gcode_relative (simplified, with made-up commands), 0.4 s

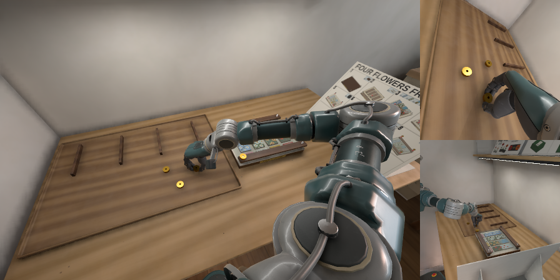R 439 -238 20, -1 1 -100, 83 56 0, 19, tips 15 29 124, 23 63 125, 6 62 125, -10 40 64, -21 40 58. Base. Head -38 46. Camera 115 -54 559, 55 -42 -72, -61 -79 0

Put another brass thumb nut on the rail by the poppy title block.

G91 G1 X0.2 Y-0.4 Z4.1 A0.0 B0.0 C0.0 S3.9
M100 (index) -0.3 -1.4 -1.0
M100 (middle) 0.8 -1.0 -0.3
M100 (ring) 0.1 -0.1 -3.7
M100 (little) -0.3 0.1 -3.2
